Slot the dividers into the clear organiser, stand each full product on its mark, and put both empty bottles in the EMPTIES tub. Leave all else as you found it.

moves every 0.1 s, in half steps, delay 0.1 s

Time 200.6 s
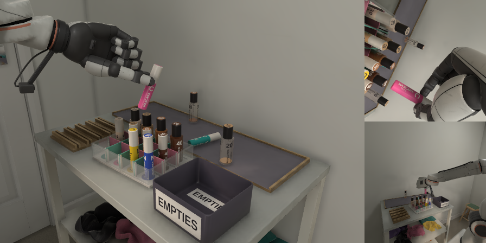C522 R476543416594532490507513599006t522548676i522585677m510564589r486560580l469560572e401479293

R429512504509508467500
R434520504507508466500
R440542504506508468500
R451560504506508474500
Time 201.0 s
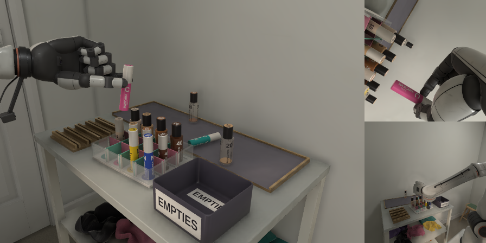C522 R462547416599509487513503599006t522548676i522585677m510564589r486560580l469560572e404477306

R466574504503506482500
R480576501500504489500
R492570499499504493500
R499556497
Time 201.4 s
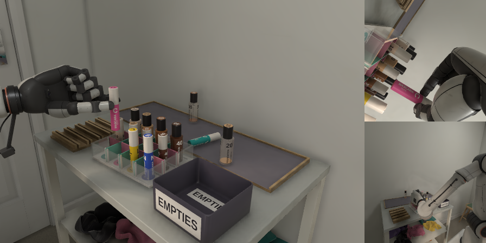C522 R456562417599500485515500599006t522548676i522585677m510564589r486560580l469560572e401479327

R501538498
R503522499
Rt502511497r500501499
hold
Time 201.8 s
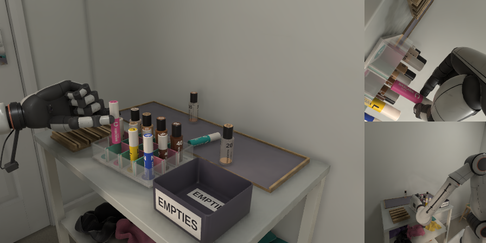C522 R456567417599499484516500599006t522548676i522585677m510564589r486561580l469560572e399480333

hold
hold
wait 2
R503500497
hold
